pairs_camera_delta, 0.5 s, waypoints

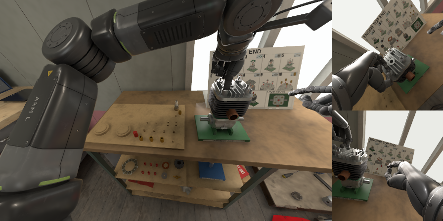R 376 8 308, -25 35 90, 27 -87 42, 0, tips 33 78 94, 29 110 121, 5 40 64, -10 38 59, -22 37 55. L 189 -74 351, 8 77 64, -42 60 -68, 5, tips 18 -32 107, 19 -60 108, 6 -44 68, -10 -42 60, -22 -40 54. Base. Head 25 30. Camera 410, -8 -77 -64

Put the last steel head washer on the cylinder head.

R: position x=+0 y=+0 z=+0 rotation rx=-0.1 ry=+0.0 rz=+0.0 thumb thumb_x=+0 thumb_y=+1 thumb_z=+1 index index_x=+0 index_y=+0 index_z=+0 middle middle_x=+0 middle_y=+0 middle_z=+1 ring ring_x=+0 ring_y=-1 ring_z=+0 little little_x=+0 little_y=+0 little_z=+0 | L: position x=+0 y=+2 z=+2 rotation rx=+0.2 ry=+0.1 rz=-0.1 grip=-3 thumb thumb_x=+0 thumb_y=-1 thumb_z=-1 index index_x=+0 index_y=+5 index_z=-2 middle middle_x=+0 middle_y=+0 middle_z=+0 ring ring_x=+0 ring_y=+0 ring_z=+0 little little_x=+0 little_y=+0 little_z=+0 | base forward=+0 left=+0 turn_left=+0.0
